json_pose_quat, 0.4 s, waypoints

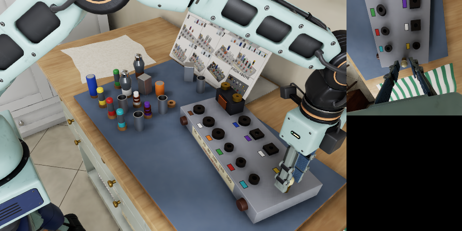R 528 -373 111, 0 0 -100, 100 -5 0, 34. Base. Camera 117 -523 600, 44 61 -66, 81 -59 0
{"arm": {"position": [0.528, -0.373, 0.111], "rotation": [0.001, 0.724, 0.689, 0.001], "gripper": 0.034}, "base": [0.000, 0.000, 0.000]}

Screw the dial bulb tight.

{"arm": {"position": [0.528, -0.372, 0.112], "rotation": [0.000, 0.718, 0.696, 0.000], "gripper": 0.000}}
